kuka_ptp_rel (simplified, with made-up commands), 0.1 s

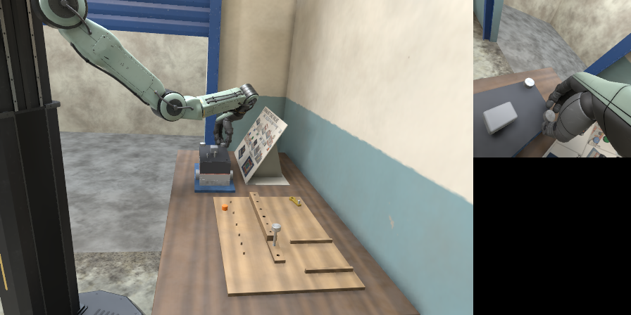R joints -49 42 58 37 -98 -83, 394 554 939, 0 0 -100, -76 65 0, 30, tips 20 31 148, 31 81 150, 8 81 150, -13 49 79. Torso joints 703. Base. Camera 748 -782 1343, -20 92 -32, 97 23 7

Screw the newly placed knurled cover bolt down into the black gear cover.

PTP_REL {A1 0.00, A2 -0.07, A3 0.17, A4 0.01, A5 -0.07, A6 0.05}
GRIP(24.1)
SET_thumb({thumb_x 0.1, thumb_y 4.5, thumb_z 0.0})
SET_index({index_x 0.0, index_y -3.3, index_z 0.0})
SET_middle({middle_x 0.0, middle_y -4.0, middle_z 0.0})
